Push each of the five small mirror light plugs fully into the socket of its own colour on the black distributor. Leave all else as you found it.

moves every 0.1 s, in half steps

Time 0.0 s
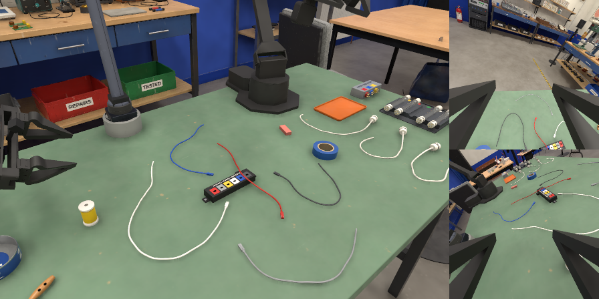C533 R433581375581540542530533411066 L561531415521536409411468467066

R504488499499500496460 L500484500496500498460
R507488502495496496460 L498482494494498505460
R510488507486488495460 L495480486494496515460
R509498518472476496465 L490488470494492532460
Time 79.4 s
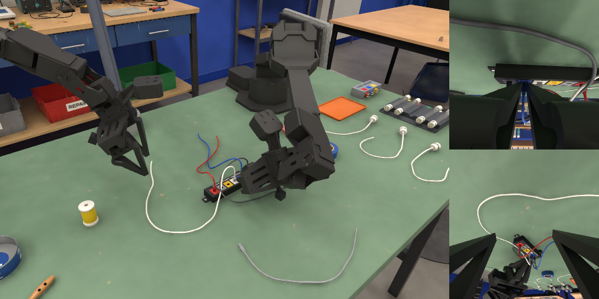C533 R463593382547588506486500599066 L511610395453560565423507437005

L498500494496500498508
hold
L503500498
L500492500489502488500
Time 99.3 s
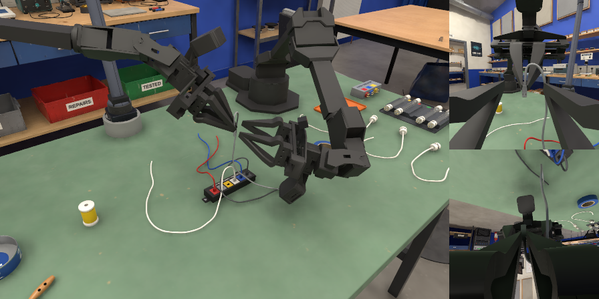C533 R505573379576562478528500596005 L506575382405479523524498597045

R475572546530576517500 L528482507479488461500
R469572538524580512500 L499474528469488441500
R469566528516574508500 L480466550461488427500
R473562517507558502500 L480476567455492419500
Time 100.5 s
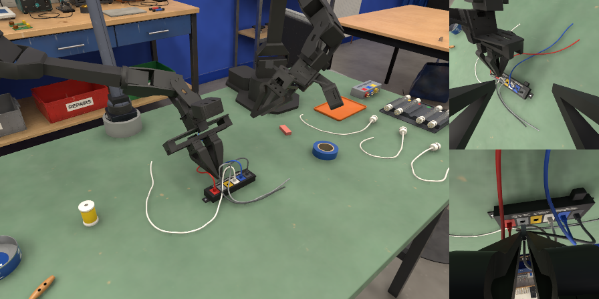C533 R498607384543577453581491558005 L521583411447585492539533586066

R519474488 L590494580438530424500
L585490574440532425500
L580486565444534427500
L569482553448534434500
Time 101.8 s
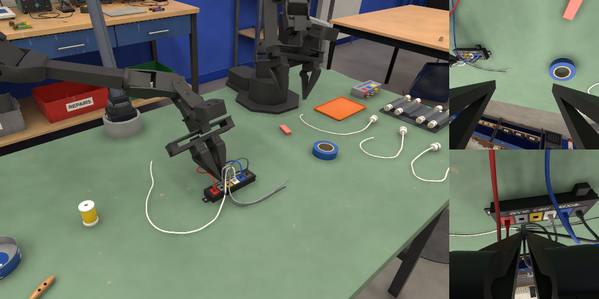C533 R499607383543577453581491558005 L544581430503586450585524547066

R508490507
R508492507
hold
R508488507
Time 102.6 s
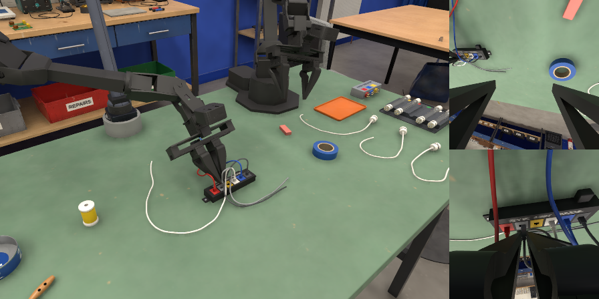C533 R499609383542577453581491558005 L544581430503586450585524547066

R505484486499500498500
R505484484
R504484482499502498500
hold
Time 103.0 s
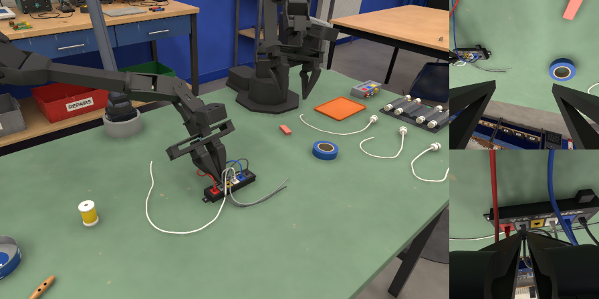C533 R499609383542577453581492559005 L544581430503586450585524547066

hold
hold
R502488493498502497500
R500492500495502496500
R500492503490502497500
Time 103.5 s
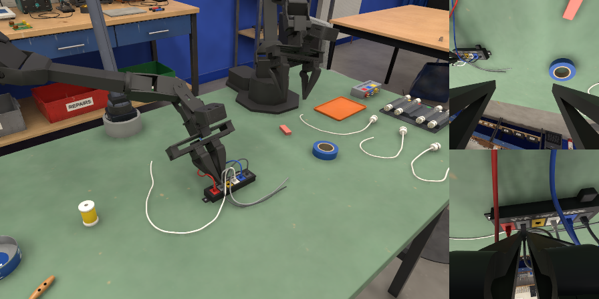C533 R499609383542577452581492558005 L544581430503586450585524547066

R502490506486500498500
R502492506484500499500
R502496509487500500500
R502500509490500500500
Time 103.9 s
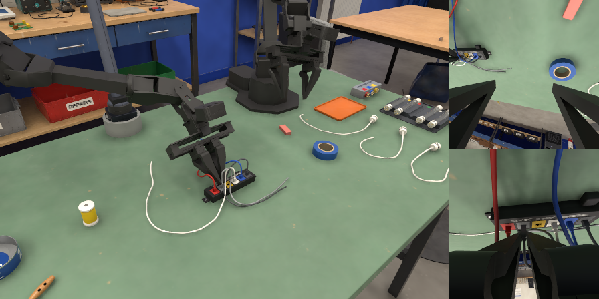C533 R499610383542573446581497559005 L544581430503586450585524547066

R500504510
R500510510
R497516510501502502500
R495524506502502503500
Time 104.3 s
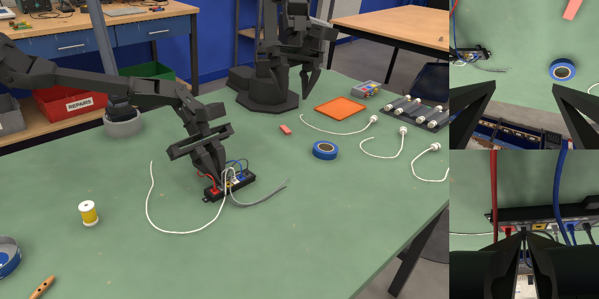C533 R499610383542571443581499559005 L544581430503587450585524547066

R491530504505504506500
R491532504
hold
R498506507503502500500
R503486510502500496500
R506482511502498496500
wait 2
R506482511502498496510
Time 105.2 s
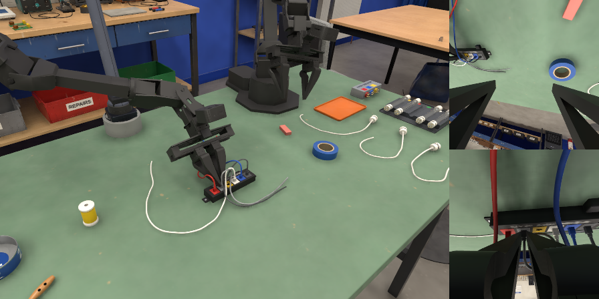C533 R499611383541571443581499558005 L544582430503587450585524547066

R506482511502498496508
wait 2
R505478506
R511458504501500492500
R517440502500500487500
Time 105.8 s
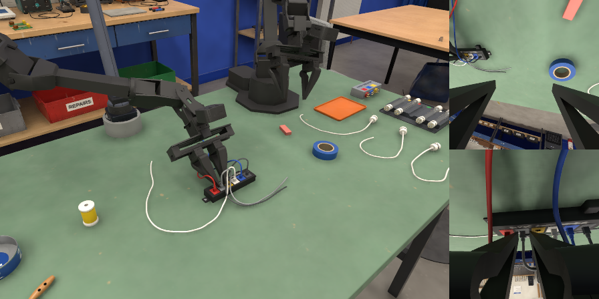C533 R499611384541571444581499558013 L544582430503587450585524547066

R518434501
R518434501502500486500
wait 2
R509444506502500489500
R503444508
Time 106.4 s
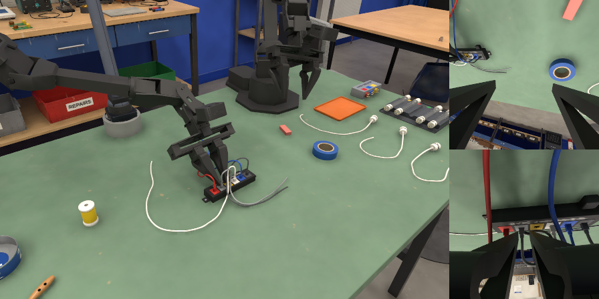C533 R499610384542571444581498558013 L544582430503587450585524547066

R498438514
R494430522501500492500
R492418533
R487412540
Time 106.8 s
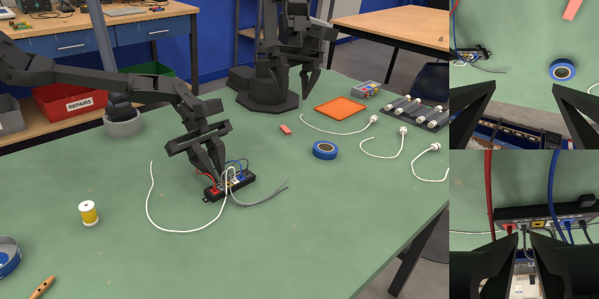C533 R497608385541571443582498557013 L544582431503587450585524547066

R483410540
R482412536
R486420528
R492432519
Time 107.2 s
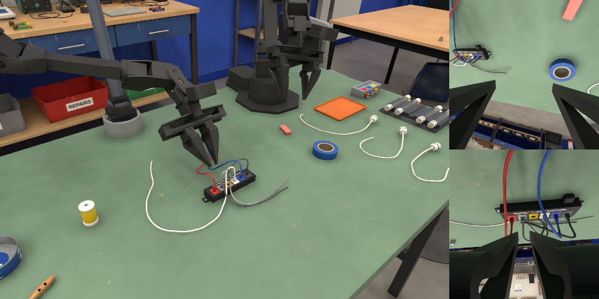C533 R494603390541571443581499558013 L544582431503587450585524547066

hold
R502448506
hold
hold
R498446491505496494540
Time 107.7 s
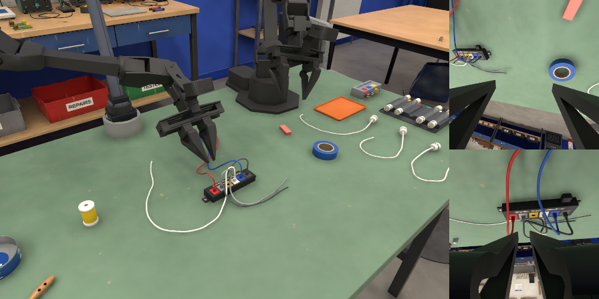C533 R493601391541571443582499558013 L544582431503587450585524546066

R489442478510492500540
R468432457516482508540
R447420435524478512540
R420408425530472513532
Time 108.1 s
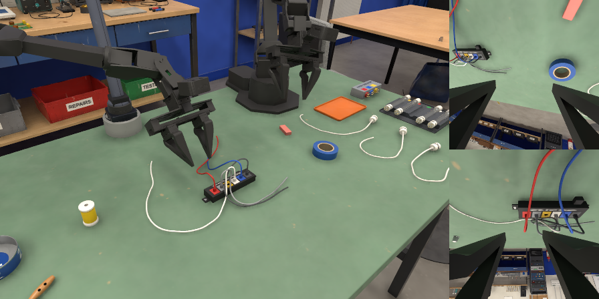C533 R487597386539579454575502567047 L544582431503587450585524546066

R399402428534468509500
R383406440537466503500
R375412453538468497500
R373422463534470489500
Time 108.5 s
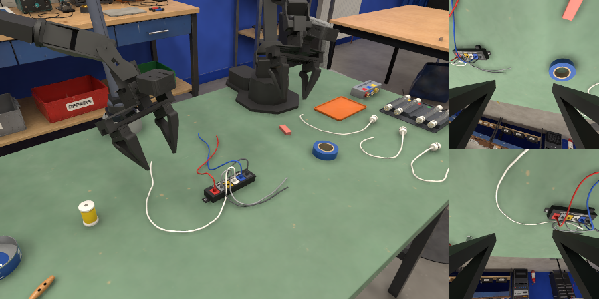C533 R468587376540589477560493579066 L544582431503587450585524546066

R376430467530474483500
R391440474523482478500
R409452478516488478500
R435464486511492482500
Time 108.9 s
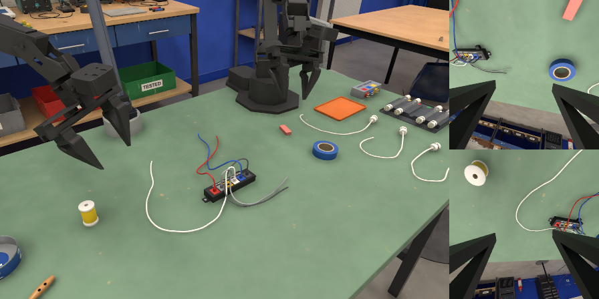C533 R451581371548587493550479584066 L544582431503587450585524546066

R457474492
hold
hold
hold
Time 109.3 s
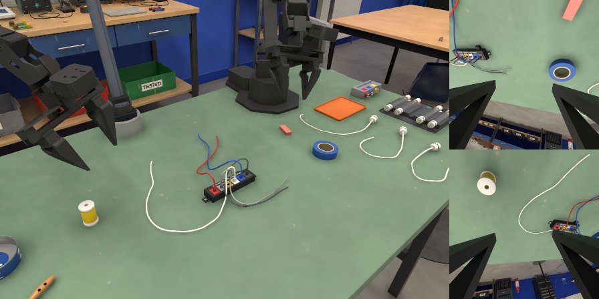C533 R447581371550587496549476584066 L544582431503587450585524546066

R500478497500500493500
hold
hold
hold
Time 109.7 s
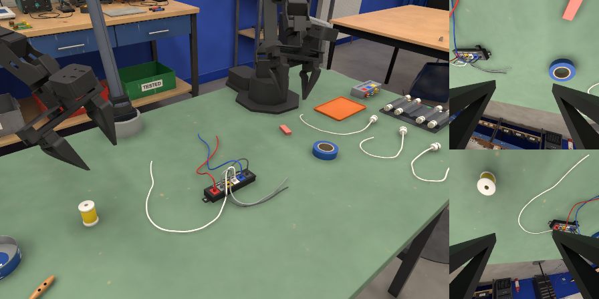C533 R447581371550586496548476584066 L544582431503587450585524546066

hold
hold
hold
hold
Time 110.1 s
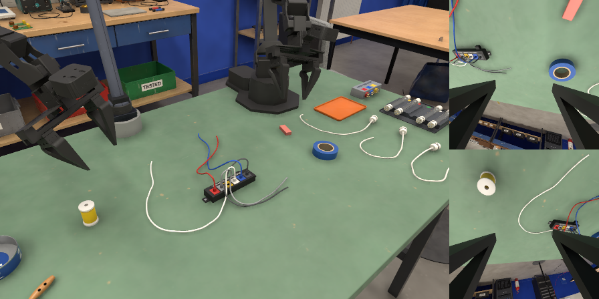C533 R447581371550586496548476584066 L544582431503587450585524546066

done
